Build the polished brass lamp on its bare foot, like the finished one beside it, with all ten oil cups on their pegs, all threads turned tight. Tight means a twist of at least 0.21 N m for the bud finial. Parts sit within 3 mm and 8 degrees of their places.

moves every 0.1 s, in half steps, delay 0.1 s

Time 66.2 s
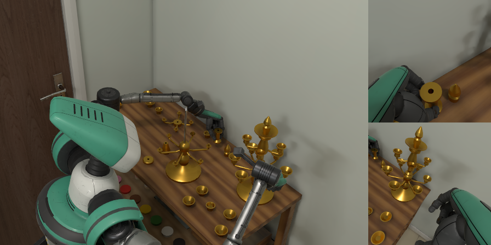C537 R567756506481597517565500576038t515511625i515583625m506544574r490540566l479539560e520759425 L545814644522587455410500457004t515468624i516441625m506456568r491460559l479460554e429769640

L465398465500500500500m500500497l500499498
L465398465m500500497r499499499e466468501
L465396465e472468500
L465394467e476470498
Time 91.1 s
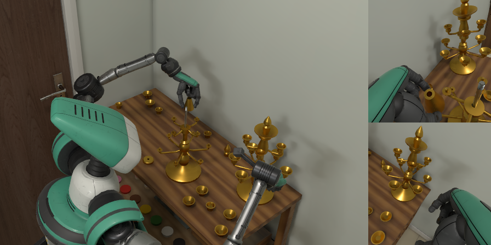C537 R567756506481597517565500576038t515511625i515583625m506544574r490540566l479539560e521760426 L514760625502593462401497487020t515478624i516431625m507455563r490457556l478458551e412754640

L509432435500494500500
L501452442
L494470455500498500500
L494488477
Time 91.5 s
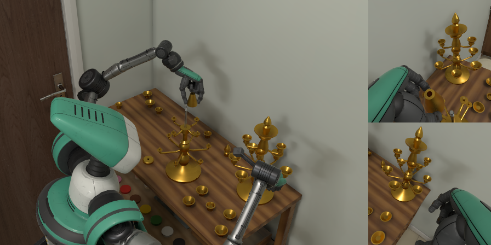C537 R567756506481597517565500576038t515511625i515583625m506544574r490540566l479539560e521760426 L515747612503593463401497484020t515478624i516431625m507455563r490457556l478458551e418748638

hold
hold
L502494500498508502500
L502488498498514502500
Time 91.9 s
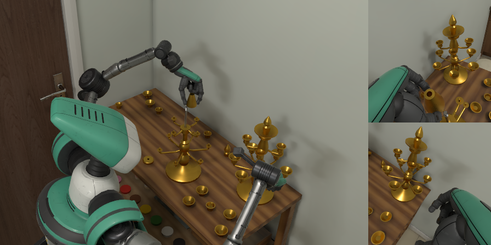C537 R567756506481597517565500576038t515511625i515583625m506544574r490540566l479539560e521760426 L515747611503593463401497484020t515478624i516431625m507455563r490457556l478458551e418747638

L504488498498518502500
L502490498500516502500
L500492498500510502500
Le500494498
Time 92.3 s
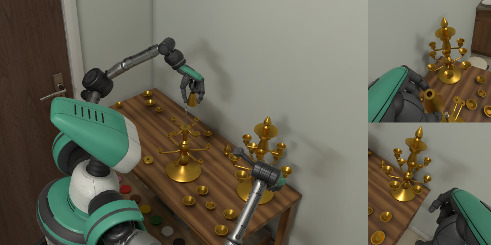C537 R567756506481597517565500576038t515511625i515583625m506544574r490540566l479539560e521760426 L516745610497592462400495495020t515478624i516431625m507455563r490457556l478458551e422746637

hold
hold
hold
L496500498t506463486i505536485
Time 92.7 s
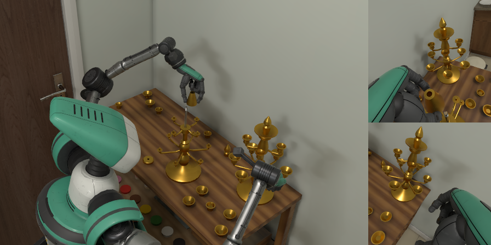C537 R567756506481597517565500576038t515511625i515583625m506544574r490540566l479539560e520760426 L515745610497592462400495496020t515478624i516431625m507455563r490457556l478458551e422745637

L492500495
L489498493
L489498493
L489498493
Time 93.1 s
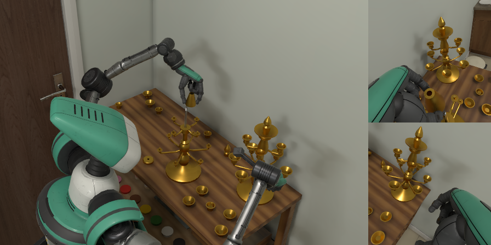C537 R567756506481597517565500576038t515511625i515583625m506544574r490540566l479539560e520760426 L514745609497592462400495496020t518478625i515431626m507455563r490457556l478458551e421746637

L491500493
L491500493
L491500493
L489498493
